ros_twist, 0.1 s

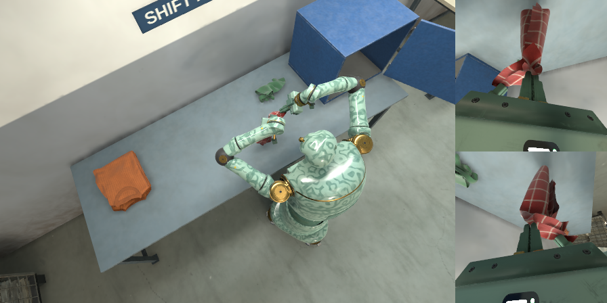R 459 -20 348, 35 50 -79, -90 40 -15, 2. L 432 78 350, 53 -20 -82, 57 80 17, 2. Base. Camera -107 479 1547, 39 -9 -92, -47 -87 -11

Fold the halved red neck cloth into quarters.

right_twist: {linear: {x: -0.061, y: 0.006, z: 0.026}, angular: {x: 0.04, y: -0.08, z: -0.57}}
right_gripper: {position: 0.000}
left_twist: {linear: {x: -0.001, y: 0.019, z: 0.027}, angular: {x: 0.03, y: -0.07, z: -0.53}}
left_gripper: {position: 0.000}
cmd_vel: {linear: {x: 0.000, y: 0.000}, angular: {z: 0.00}}
